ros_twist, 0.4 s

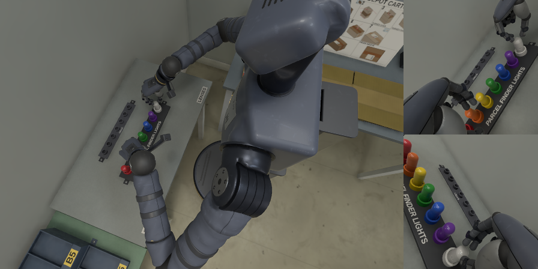R 458 -110 955, 0 0 -100, 90 43 0, 15, tips 15 31 124, 24 60 125, 7 61 125, -10 40 66, -21 39 60. L 416 143 1010, 0 0 -100, -86 50 0, 37, tips 15 -21 124, 24 -73 125, 6 -73 125, -10 -41 66, -21 -40 59. Base. Camera 144 284 1777, 8 -33 -94, -97 -24 0

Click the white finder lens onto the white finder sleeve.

right_twist: {linear: {x: 0.000, y: 0.001, z: -0.001}, angular: {x: 0.00, y: 0.00, z: 0.00}}
right_gripper: {position: 0.003}
right_thumb: {thumb_x: 0.000, thumb_y: 0.012, thumb_z: 0.000}
right_index: {index_x: 0.000, index_y: -0.015, index_z: 0.000}
right_middle: {middle_x: 0.000, middle_y: -0.013, middle_z: 0.000}
right_ring: {ring_x: 0.000, ring_y: 0.000, ring_z: 0.000}
right_little: {little_x: 0.000, little_y: 0.000, little_z: 0.000}
left_twist: {linear: {x: -0.069, y: 0.106, z: 0.007}, angular: {x: 0.00, y: 0.00, z: 0.00}}
left_gripper: {position: 0.038}
left_thumb: {thumb_x: 0.000, thumb_y: 0.000, thumb_z: 0.000}
left_index: {index_x: 0.000, index_y: 0.000, index_z: 0.000}
left_middle: {middle_x: 0.000, middle_y: 0.000, middle_z: 0.000}
left_ring: {ring_x: 0.000, ring_y: 0.000, ring_z: 0.000}
left_little: {little_x: 0.000, little_y: 0.000, little_z: 0.000}
cmd_vel: {linear: {x: 0.000, y: 0.000}, angular: {z: 0.000}}
